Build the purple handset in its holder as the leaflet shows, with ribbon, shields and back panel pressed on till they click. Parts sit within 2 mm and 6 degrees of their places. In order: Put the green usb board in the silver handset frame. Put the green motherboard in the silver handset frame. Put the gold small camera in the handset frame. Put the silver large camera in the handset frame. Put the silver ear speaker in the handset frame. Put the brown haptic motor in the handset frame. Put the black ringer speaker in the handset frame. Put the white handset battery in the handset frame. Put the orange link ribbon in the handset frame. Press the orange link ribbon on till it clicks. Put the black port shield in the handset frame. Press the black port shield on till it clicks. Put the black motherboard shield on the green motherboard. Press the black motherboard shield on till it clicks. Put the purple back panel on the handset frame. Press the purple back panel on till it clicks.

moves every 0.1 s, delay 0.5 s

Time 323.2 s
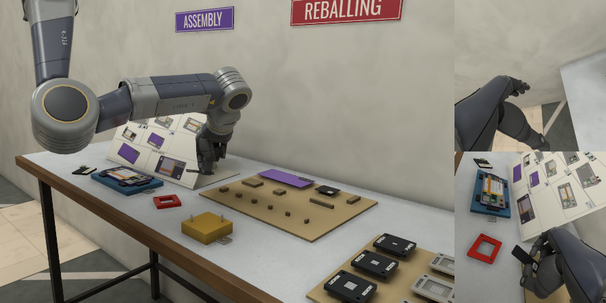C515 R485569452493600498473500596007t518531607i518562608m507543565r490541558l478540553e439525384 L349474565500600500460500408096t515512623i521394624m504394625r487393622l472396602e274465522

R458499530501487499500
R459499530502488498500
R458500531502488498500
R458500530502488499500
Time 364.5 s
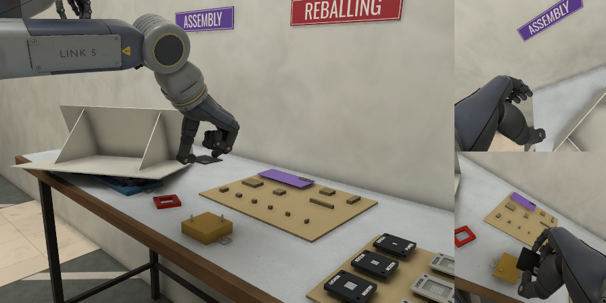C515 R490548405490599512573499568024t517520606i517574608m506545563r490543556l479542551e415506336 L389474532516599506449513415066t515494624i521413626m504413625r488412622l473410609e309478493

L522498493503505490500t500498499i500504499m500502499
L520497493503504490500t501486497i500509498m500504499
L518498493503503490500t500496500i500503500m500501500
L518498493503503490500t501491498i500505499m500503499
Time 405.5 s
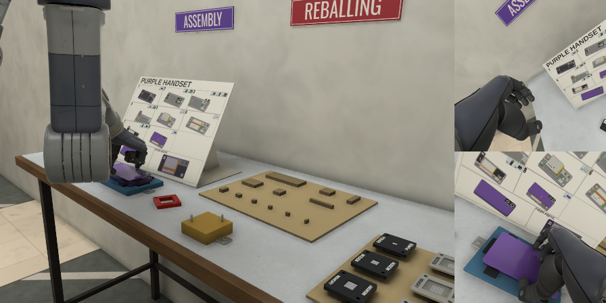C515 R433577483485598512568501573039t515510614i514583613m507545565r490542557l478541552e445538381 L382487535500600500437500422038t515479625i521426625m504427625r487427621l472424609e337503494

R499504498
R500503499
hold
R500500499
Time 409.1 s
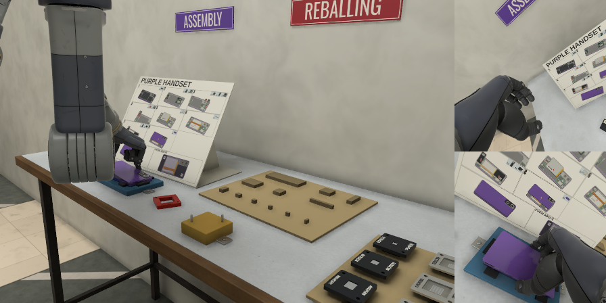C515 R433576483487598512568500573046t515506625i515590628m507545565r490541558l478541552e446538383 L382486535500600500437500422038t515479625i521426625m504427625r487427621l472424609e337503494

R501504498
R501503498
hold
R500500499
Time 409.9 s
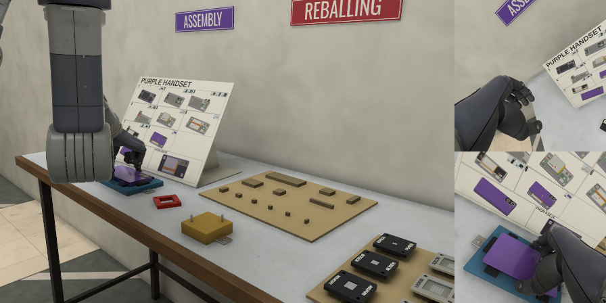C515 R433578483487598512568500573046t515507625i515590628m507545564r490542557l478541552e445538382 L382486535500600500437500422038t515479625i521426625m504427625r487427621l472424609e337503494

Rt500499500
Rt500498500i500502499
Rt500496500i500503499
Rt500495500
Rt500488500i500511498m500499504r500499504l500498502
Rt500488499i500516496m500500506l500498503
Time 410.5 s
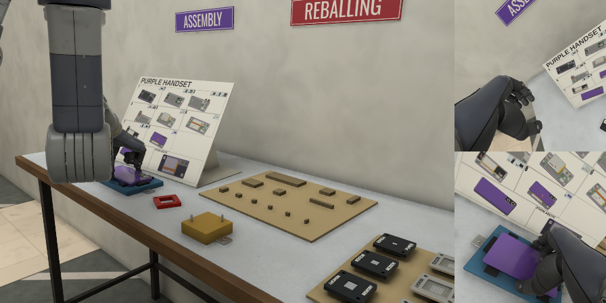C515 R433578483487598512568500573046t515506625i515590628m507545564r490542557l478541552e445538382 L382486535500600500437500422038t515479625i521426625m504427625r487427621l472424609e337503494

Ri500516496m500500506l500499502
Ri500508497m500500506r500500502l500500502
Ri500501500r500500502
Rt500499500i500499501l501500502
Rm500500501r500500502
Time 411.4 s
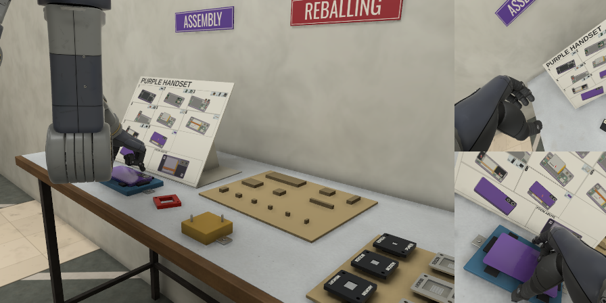C515 R433578483487598512568500573067t515491624i515603624m507544572r490541562l478540555e445538382 L382486535500600500437500422038t515479625i521426625m504427625r487427621l472424609e337503494

R500493499r500499501l501500501
R500492499
R500492500
R499493500
R500496499
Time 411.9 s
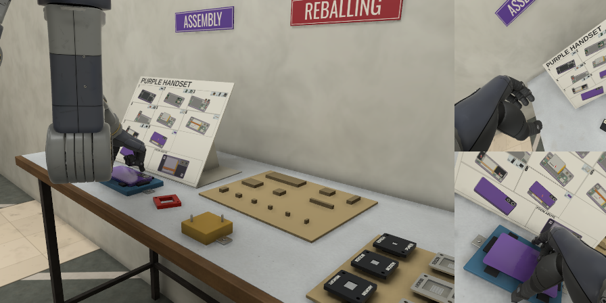C515 R433578483487598512568500573067t515491624i515601625m507544574r490541565l478540558e445538382 L382486535500600500437500422038t515479625i521426625m504427625r487427621l472424609e337503494

hold
hold
Rt500505500i500497500
Rt500513500i500489500
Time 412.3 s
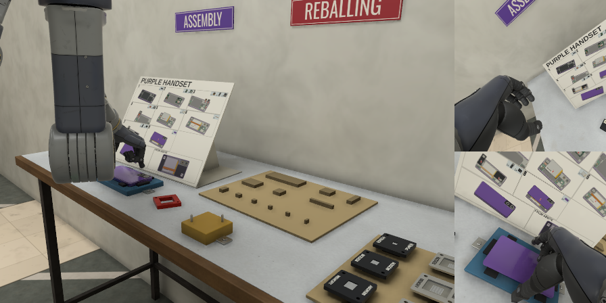C515 R433575483487598512568500573067t515491624i515601625m507544574r490540566l479540559e446538383 L382486535500600500437500422038t515479625i521426625m504427625r487427621l472424609e337503494

Rt500513499
Rt500511495
Rt500510489i500492489
Rt501511484i501488482
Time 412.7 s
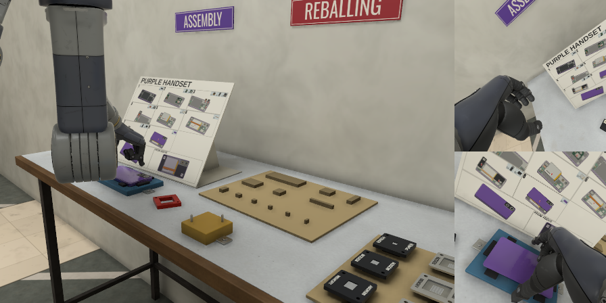C515 R432574483487598512568500573067t515491624i515601625m507544574r490540566l479540559e446538383 L382486535500600500437500422038t515479625i521426625m504427625r487427621l472424609e337503494

Rt501508496i500495497
Rt499499500i499501497
Rt499500497i500500496
Rt499501496i500496495r500500499
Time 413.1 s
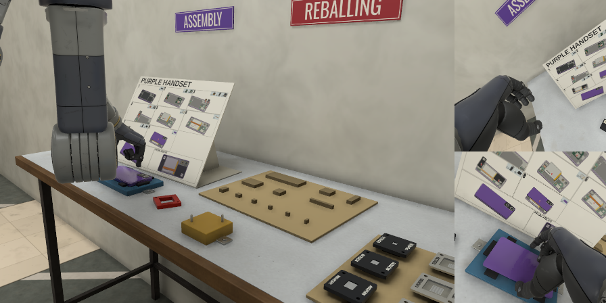C515 R433574483487598512568500573046t515506622i515590625m507544574r490540566l479540559e446538383 L382487535500600500437500422038t515479625i521426625m504427625r487427621l472424609e337503494

Rt499499497i500499496r499500500
Rt500499501i500499500
Rt500502501i500497499m500500498r500500498l500500499
Rt500500501i500501500m500500501r501500500l500499500
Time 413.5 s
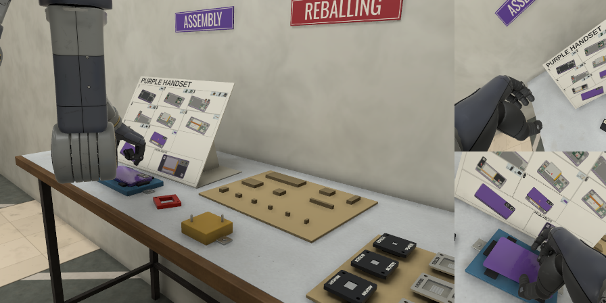C515 R433574483487598512568500573034t516514614i515582616m507544574r490540566l479540559e446538383 L382487535500600500437500422038t515479625i521426625m504427625r487427621l472424609e337503494

Rt500503499i500498499m500500499r500500499l500500499
Rt500503499i500498499m500500497r500500497l500500497
Rl501500497
Rt501499497i500501498m500500502r500500502l500500502
Rt500498500i500501500m500500503r500500503l500500503
Rt500501499i500499499m499500500r500501500l500501500
R500500499t500499500i500501500m500500501r500500501l500500501
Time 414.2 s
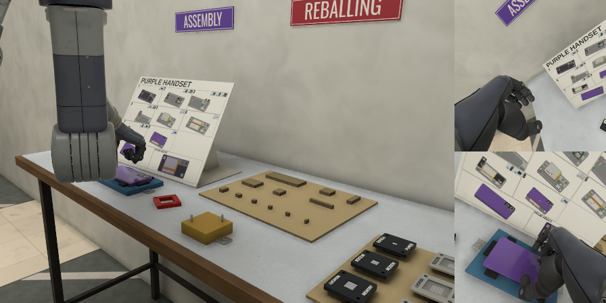C515 R433574483487598512568500573031t515515611i515578611m507544574r490540565l479539559e446538383 L382487535500600500437500422038t515479625i521426625m504427625r487427621l472424609e337503494

R500502499t500502499i500498499m500500499r500500499l500500499
R500504499t501503498i500498499m500500502r500500502l500499502
R500505499t502508498
R501505499i501494499
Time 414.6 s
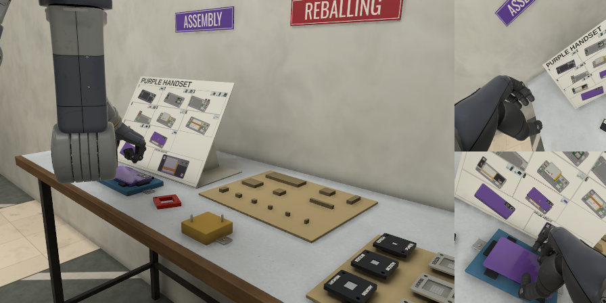C515 R433574483487598512568500573029t516516609i516577609m507544573r490540565l479539559e446538383 L382487535500600500437500422038t515479625i521426625m504427625r487427621l472424609e337503494

Rt500500499i500498499
Rt500500499i501497499m500500498r500500498l501501498
Ri500498500m500499500r499500500l501500500
Rt500502500m500500501r500500501
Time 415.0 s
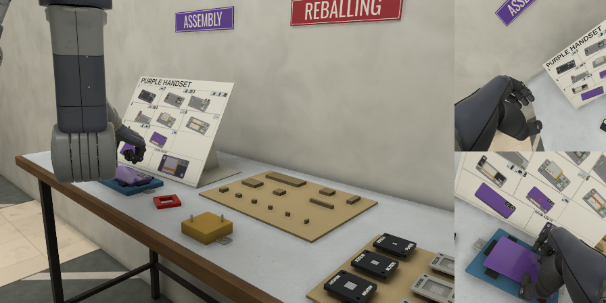C515 R432575483487598512568500573027t515517608i516576608m506544573r490540565l478539559e446538383 L382487535500600500437500422038t515479625i521426625m504427625r487427621l472424609e337503494

Rt500501500i500499500m500500501r500500501
R500500499t500502500i500497500
R501501499t501504500i501495500
R501502499500500499500t501504500
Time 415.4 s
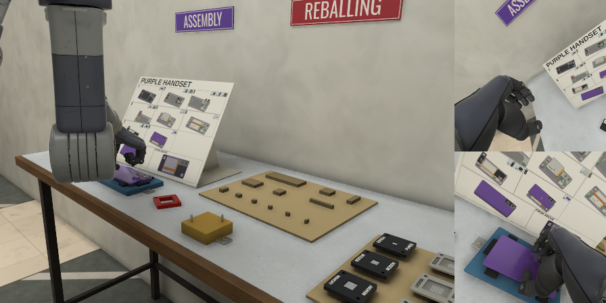C515 R433576483487598512568500573021t517522607i517572607m506544574r490540566l478539560e446538383 L382486535500600500437500422038t515479625i521426625m504427625r487427621l472424609e337503494

R501502499t501504500i501495500
Ri500495500
R501501499t500502500
R501502499t500502500i500495500
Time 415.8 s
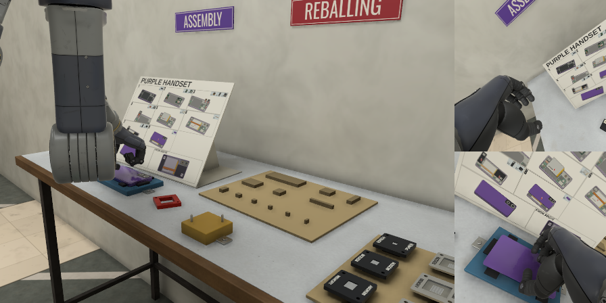C515 R433577483487598512568500573017t517524606i517569607m506544574r490540566l479539560e446538383 L382487535500600500437500422038t515479625i521426625m504427625r487427621l472424609e337503494

R500502499t500503500i501495500
R500502499t500504500i501495500
R500502499t500504500i501495500
R500502499t500504500i500495500
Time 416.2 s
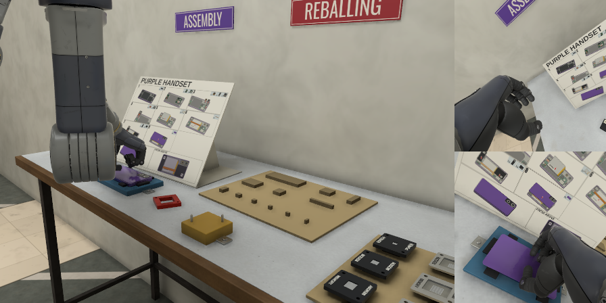C515 R433577483488599512568500573010t518528606i518563607m506544574r490540566l479539560e446538383 L382487535500600500437500422038t515479625i521426625m504427625r487427621l472424609e337503494

R500503499t500503500i500495500
R501505499t500503500i500496500
R501507498t500503500
R500509498t500504500
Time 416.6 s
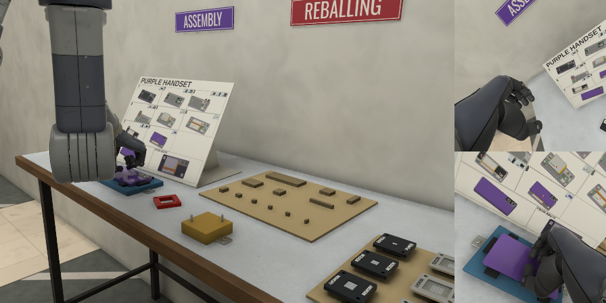C515 R433579483488599512568500573003t518532607i519557608m506544574r490540566l479539560e446538383 L382487535500600500437500422038t515479625i521426625m504427625r487427621l472424609e337503494

R500512498
R500516498t500503501
R500518498
R500519498
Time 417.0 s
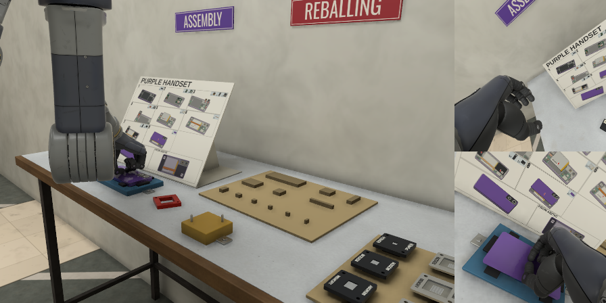C515 R433581483488599512568500573000t518536607i519552608m506544574r490540566l479539560e446538383 L382487535500600500437500422038t515479625i521426625m504427625r487427621l472424609e337503494

hold
hold
hold
R500512498
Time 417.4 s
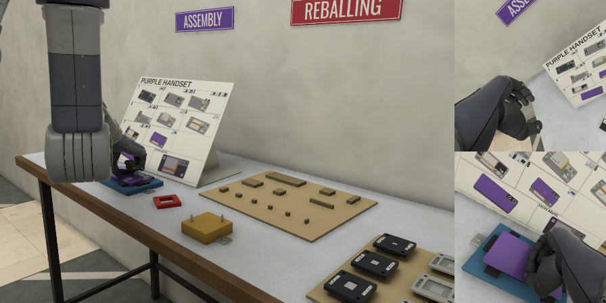C515 R433581484488598514568498573000t518539604i519551606m506544574r490540566l479539560e445538382 L382486534500600500437500422038t515479625i521426625m504427625r487427621l472424609e337503494

R500505498t499495503i498509502
R500498498t499494503i498511502
R500492498t499492503i498512502
R499487497t500493502
R498486497t500499500i500500501
R498492497i500497500
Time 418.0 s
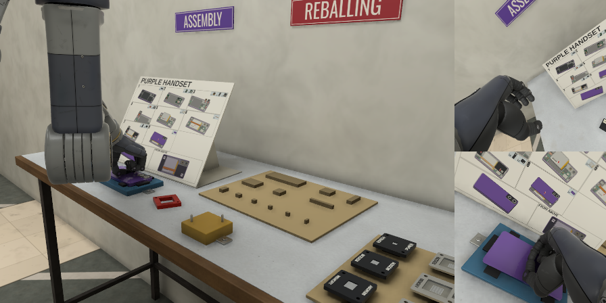C515 R433582484488598513568498573000t518539604i519551606m506544574r490540566l479539560e446538382 L382486534500600500437500422038t515479625i521426625m504427625r487427621l472424609e337503494

R499497499t500502499
hold
Rt500501500
R501497499t500495500i500505499
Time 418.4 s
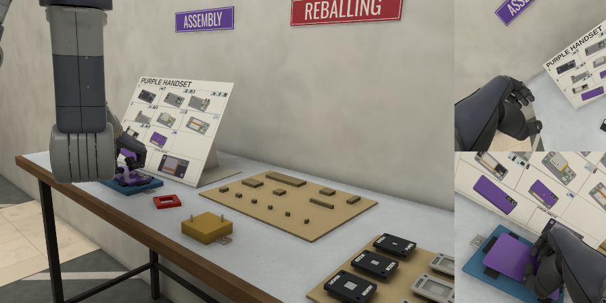C515 R433579484488599512568500573006t517532607i518563608m506544574r490540566l479539560e446538383 L382487536500600500437500422038t515479625i521426625m504427625r487427621l472424609e337503494

R501485498t499487500i498513499
R503471495t499487501i498513500
R506461488t499490501i499509500
R511457480t500496500
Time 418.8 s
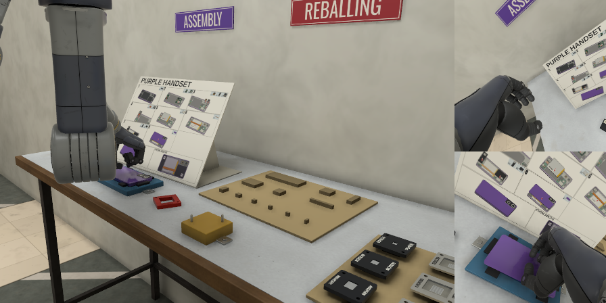C515 R432577483488599512568500573004t517533606i518561608m506544574r490540566l479539560e446538383 L382486535500600500437500422038t515479625i521426625m504427625r487427621l472424609e337503494

R515459474t500498499
R517464472
R515471475e483497484
R511478480e487497489
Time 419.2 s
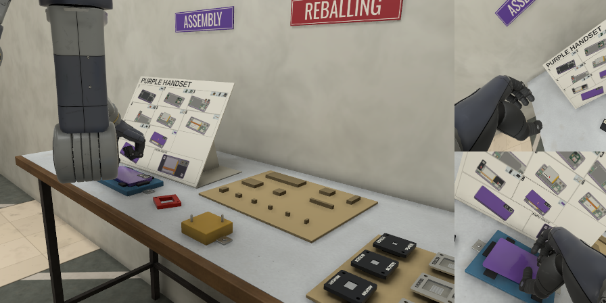C515 R433570482488599512568500573019t517523607i517571608m506544574r490540566l479539560e447538384 L382486535500600500437500422038t515479625i521426625m504427625r487427621l472424609e337503494

R506488489500500500500e495499495
hold
hold
hold
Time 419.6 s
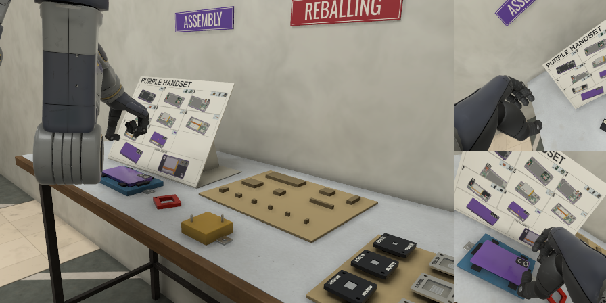C515 R438554474488599512568500573024t517519607i517574608m506544574r490540566l479539560e442537377 L382486535500600500437500422038t515479625i521426625m504427625r487427621l472424609e337503494

hold
hold
hold
hold
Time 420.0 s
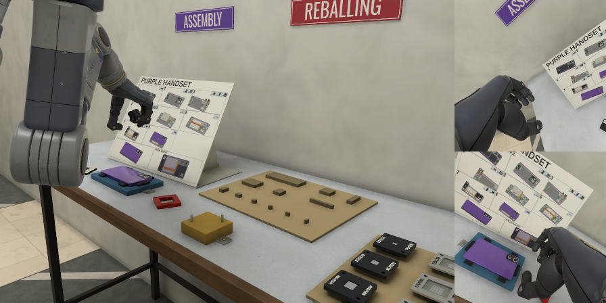C515 R442546467488599512568500573025t517519606i517574608m506544574r490540566l479539560e438537374 L382486535500600500437500422038t515479625i521426625m504427625r487427621l472424609e337503494

hold
hold
hold
hold
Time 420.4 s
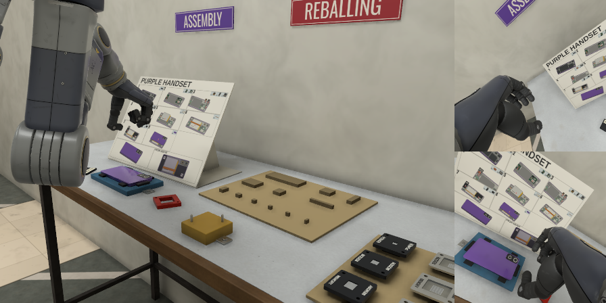C515 R441547467488599512568500573025t517519606i517574608m506544574r490540566l479539560e438537374 L382486535500600500437500422038t515479625i521426625m504427625r487427621l472424609e337503494

hold
hold
hold
hold
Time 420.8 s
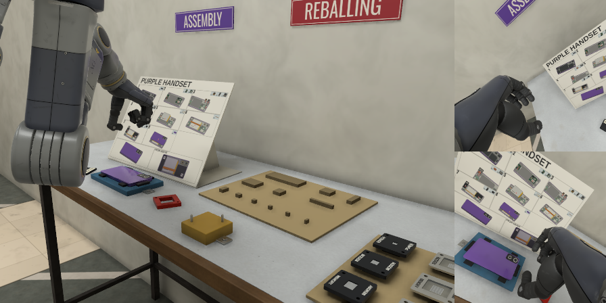C515 R441547467488599512568500573025t517519606i517574608m506544574r490540566l479539560e438537374 L382486535500600500437500422038t515479625i521426625m504427625r487427621l472424609e337503494

done
